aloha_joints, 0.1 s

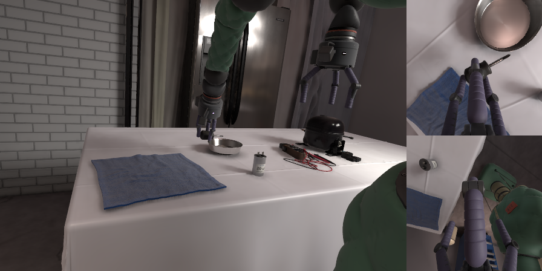R joints -22 12 16 114 -26 48 71, 407 -68 260, 0 0 -100, -50 -87 0, 102. L joints -4 64 10 52 -26 34 12, 786 84 97, 39 -10 -92, -14 -99 5, 38. Torso joints 228. Camera -34 449 295, 89 -39 -22, -38 -92 9
[-0.075, 1.115, 0.181, 0.908, -0.461, 0.591, 0.208, 0.37, -0.384, 0.209, 0.277, 1.997, -0.447, 0.842, 1.233, 1.00, 0.228]

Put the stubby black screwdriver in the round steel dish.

[-0.148, 1.243, 0.153, 0.769, -0.506, 0.535, 0.272, 0.28, -0.383, 0.209, 0.277, 1.997, -0.446, 0.841, 1.232, 1.00, 0.228]
